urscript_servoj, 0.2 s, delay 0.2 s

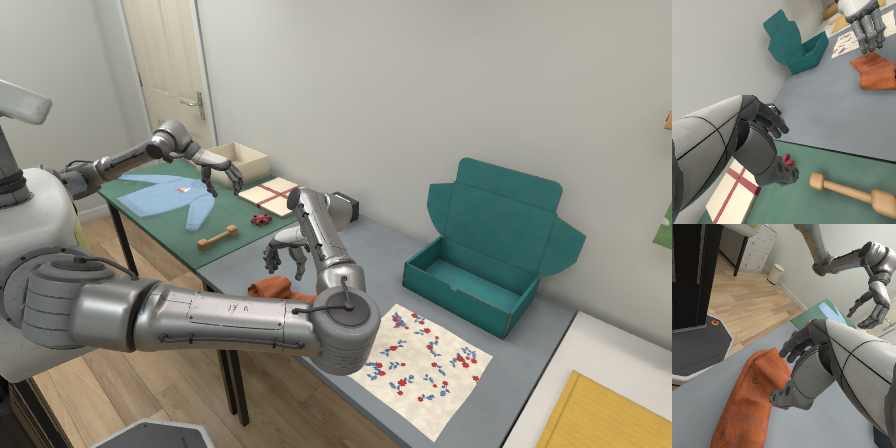R joints 65 52 -56 112 115 -71 -50, 520 -77 107, -4 6 -100, -46 88 8, 56, tips 13 15 134, 24 87 135, 6 87 135, -11 87 131. L joints 16 68 -1 134 74 -68 12, 543 324 173, 14 -11 -98, -78 60 -17, 56, tips 13 -14 134, 24 -86 135, 7 -87 135, -11 -87 132. Torso joints 648. Base. Camera 131 -784 724, 53 68 -51, 79 -61 1
servoj([1.1384, 0.9144, -0.9744, 1.9627, 2.0051, -1.2385, -0.8797]) # right
rq_move(118) # right
set_thumb([0.013, 0.015, 0.134]) # right
set_index([0.024, 0.087, 0.135]) # right
set_middle([0.006, 0.087, 0.135]) # right
set_ring([-0.011, 0.087, 0.131]) # right
servoj([0.2772, 1.1914, -0.0209, 2.3300, 1.3002, -1.1937, 0.2165]) # left
rq_move(117) # left
set_thumb([0.013, -0.014, 0.134]) # left
set_index([0.024, -0.086, 0.135]) # left
set_middle([0.007, -0.087, 0.135]) # left
set_ring([-0.011, -0.087, 0.132]) # left
set_torso([0.648])
set_base([0.000, 0.000, 0.0000])

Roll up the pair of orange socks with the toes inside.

servoj([1.3115, 0.7875, -1.1915, 2.1394, 1.6255, -1.2544, -0.3614]) # right
set_thumb([0.013, 0.014, 0.134]) # right
set_index([0.024, 0.088, 0.135]) # right
set_ring([-0.011, 0.088, 0.132]) # right
servoj([0.2816, 1.1910, -0.0243, 2.3329, 1.2969, -1.1957, 0.2216]) # left
set_index([0.025, -0.087, 0.135]) # left
set_middle([0.006, -0.088, 0.135]) # left
set_ring([-0.011, -0.088, 0.132]) # left
set_base([0.000, 0.000, -0.0002])
